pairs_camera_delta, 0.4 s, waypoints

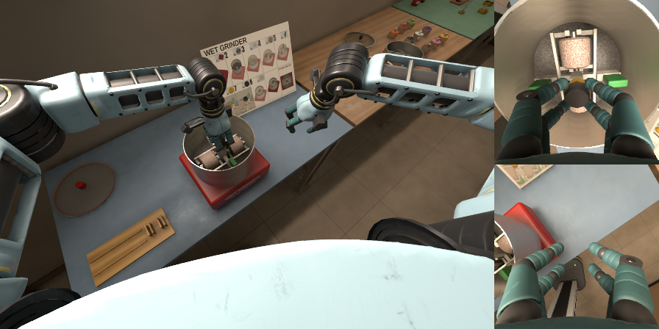R 158 -118 543, -6 20 98, 100 0 6, 34, tips 18 -25 131, 19 25 131, -19 25 131, -19 -25 131. L -85 -72 586, 0 48 88, -53 -74 41, 22, tips 19 19 131, 19 -19 131, -19 -16 132, -19 19 131. Base. Camera 673, 0 -48 -88

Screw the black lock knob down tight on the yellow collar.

R: position x=+0 y=+0 z=+0 rotation rx=+0.0 ry=+0.1 rz=+0.0 grip=+1 thumb thumb_x=+0 thumb_y=+0 thumb_z=+0 index index_x=+0 index_y=+0 index_z=+0 middle middle_x=+0 middle_y=+0 middle_z=+0 ring ring_x=+0 ring_y=+0 ring_z=+0 | L: position x=+0 y=+1 z=+0 rotation rx=-0.2 ry=+30.0 rz=+54.6 grip=-1 thumb thumb_x=+0 thumb_y=+0 thumb_z=+0 index index_x=+0 index_y=+1 index_z=+0 middle middle_x=+0 middle_y=+9 middle_z=-1 ring ring_x=+0 ring_y=+0 ring_z=+0 | base forward=+0 left=+0 turn_left=+0.0
